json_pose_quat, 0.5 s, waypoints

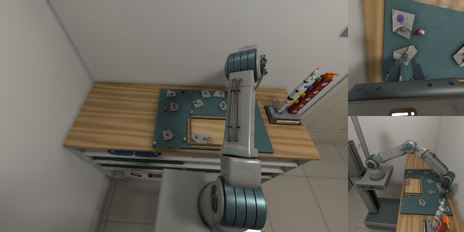R 687 -173 77, 0 1 -100, -95 -30 0, 24. Base. Camera -4 157 756, 57 6 -82, 10 -99 0
{"arm": {"position": [0.687, -0.173, 0.077], "rotation": [0.001, -0.807, 0.591, 0.003], "gripper": 0.024}, "base": [0.000, 0.000, 0.000]}

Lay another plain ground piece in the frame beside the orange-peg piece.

{"arm": {"position": [0.690, -0.176, 0.042], "rotation": [0.002, -0.807, 0.591, 0.002]}}
